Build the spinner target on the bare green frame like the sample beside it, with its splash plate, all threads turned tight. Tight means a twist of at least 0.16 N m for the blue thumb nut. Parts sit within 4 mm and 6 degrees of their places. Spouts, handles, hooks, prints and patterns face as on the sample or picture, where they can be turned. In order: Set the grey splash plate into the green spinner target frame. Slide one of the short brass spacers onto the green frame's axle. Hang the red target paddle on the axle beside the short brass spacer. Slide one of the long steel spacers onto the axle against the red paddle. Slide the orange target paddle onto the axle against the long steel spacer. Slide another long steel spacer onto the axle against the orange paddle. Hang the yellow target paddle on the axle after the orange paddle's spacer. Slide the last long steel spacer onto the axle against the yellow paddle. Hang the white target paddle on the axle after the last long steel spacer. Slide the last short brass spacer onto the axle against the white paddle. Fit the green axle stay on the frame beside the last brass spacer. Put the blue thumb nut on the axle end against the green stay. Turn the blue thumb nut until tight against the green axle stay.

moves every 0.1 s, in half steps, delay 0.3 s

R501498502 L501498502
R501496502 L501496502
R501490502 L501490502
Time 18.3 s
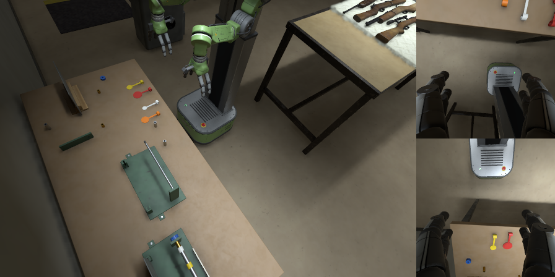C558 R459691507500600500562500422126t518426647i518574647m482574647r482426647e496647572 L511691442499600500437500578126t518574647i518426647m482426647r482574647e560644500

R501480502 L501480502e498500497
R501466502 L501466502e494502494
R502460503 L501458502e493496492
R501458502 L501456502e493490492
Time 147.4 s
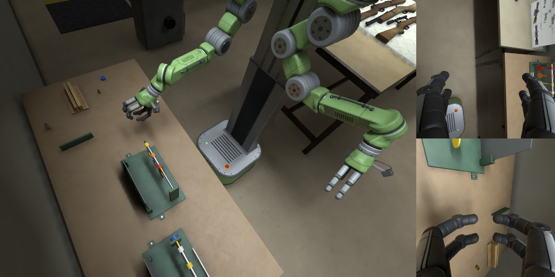C558 R440699391439569460443427462023t519481631i518519630m482520631r482480630e532652472 L641668310483586451422458454126t518574647i518426647m482426647r482574647e612640401

hold
hold
hold
hold
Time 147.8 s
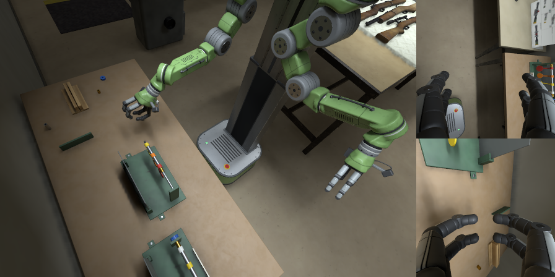C558 R440700392439569460442427463023t519481631i518519630m482520631r482480630e532652472 L641668310483586451422458454126t518574647i518426647m482426647r482574647e612640401

B502499500
B508497500
B518495500
B527492500
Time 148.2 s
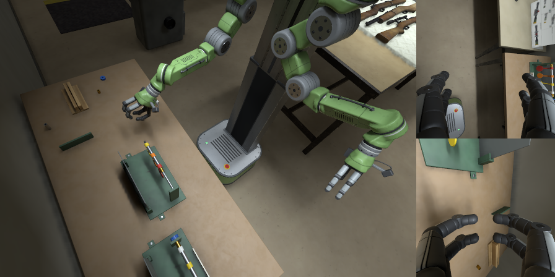C558 R440700392439569460442427463023t519481631i518519630m482520631r482480630e532652472 L641668310483586451422458454126t518574647i518426647m482426647r482574647e611640401

B536490500
B544488500
B551486500
B555484500
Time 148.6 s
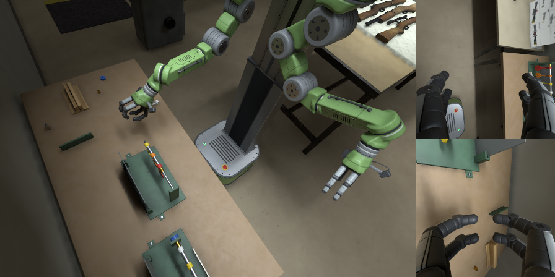C558 R435698390439568460443427463023t519481631i518519630m482520631r482480630e526652469 L637668309483585451422458454126t518574647i518426647m482426647r482574647e606640399

B558483500
B560483500
B560483500
B558484500
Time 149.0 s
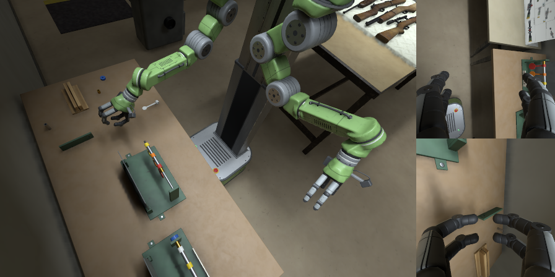C558 R412700380439569460442427463023t519481631i518519630m482520631r482480630e501652459 L613668299483586451422458454126t518574647i518426647m482426647r482574647e581640388

B555485500
B551486500
B545487500
B538489500
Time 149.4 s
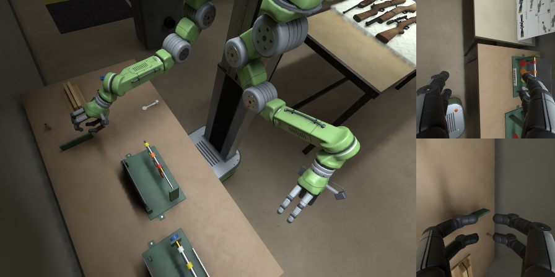C558 R388700370439569460442427463023t519481631i518519630m482520631r482480630e478652449 L590668289483586451422459454126t518574647i518426647m482426647r482574647e558640378

B529492500
B520494500
B510497500
hold
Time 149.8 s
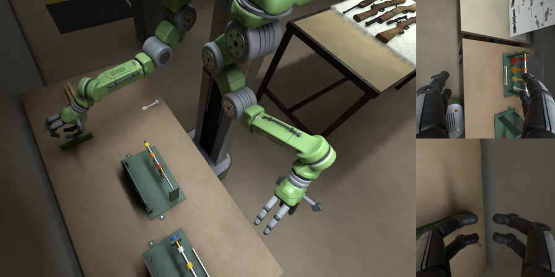C558 R371700363439569460442428463023t519481631i518519630m482520631r482480630e463652443 L572668282483586451422459454126t518574647i518426647m482426647r482574647e542640372

hold
hold
hold
hold
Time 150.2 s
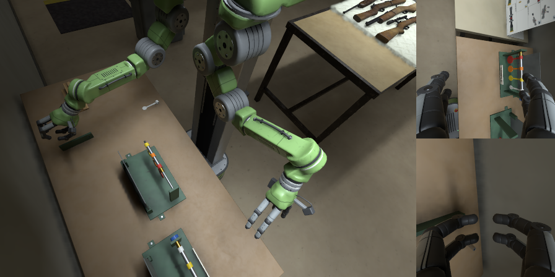C558 R368700362439569460442428463023t519481631i518519630m482520631r482480630e460652442 L569668280483586451422459454126t518574647i518426647m482426647r482574647e540640371

hold
hold
hold
hold
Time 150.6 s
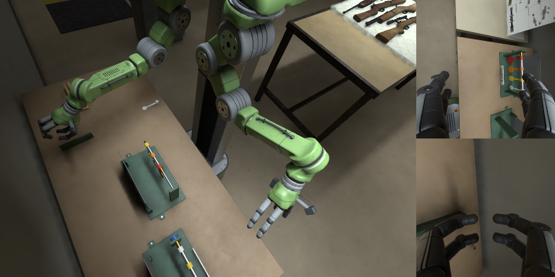C558 R368699362439569460442427463023t519481631i518519630m482520631r482480630e460652442 L570668280483586451422458454126t518574647i518426647m482426647r482574647e540640371

hold
R499500505496504498500
R492502510492508495500
R485504518487516489500
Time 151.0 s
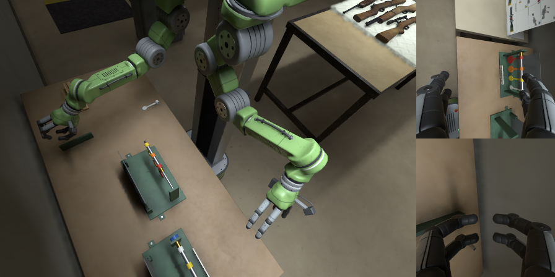C558 R368700362439569460442427463023t519481631i518519630m482520631r482480630e460652442 L569668280483586451422458454126t518574647i518426647m482426647r482574647e540640371

R478504525481524484500
R469506533474532481500
R463508536470536478500
R460510538469538476500
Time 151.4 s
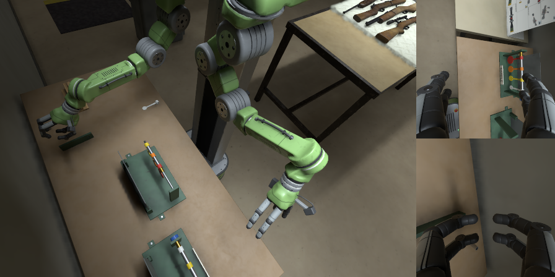C558 R367700363439569460438428470023t519481631i518519630m482520631r482480630e460652442 L569668280483586451422458454126t518574647i518426647m482426647r482574647e540640371

R456510536469538476500
R454512537469538476500
R453512535469538476500
R456514536470538478500
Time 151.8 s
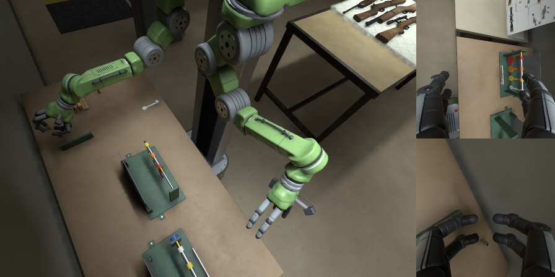C558 R358702371441571461422437505023t519481631i518519630m482520631r482480630e456651442 L569668280483586451422458454126t518574647i518426647m482426647r482574647e540640371

R458516535470538478500
R460516534470540478500
R459516532470540478500
R462520530472538477500
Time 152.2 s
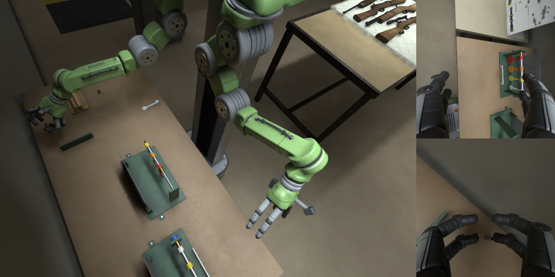C558 R349705378442572462419455538023t519481631i518519630m482520631r482480630e450650442 L569668280483586451422458454126t518574647i518426647m482426647r482574647e540640371

R464522529473536479500
R470520523474534481500
R476520519478530483500
R485516514485524486500
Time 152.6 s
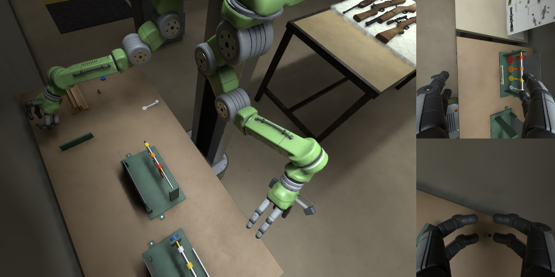C558 R341710384444573462428479566023t519481631i518519630m482520631r482480630e443649441 L569668280483586451422458454126t518574647i518426647m482426647r482574647e540640371

R492514510489516490500
R498508504492510495500
R499504503
hold
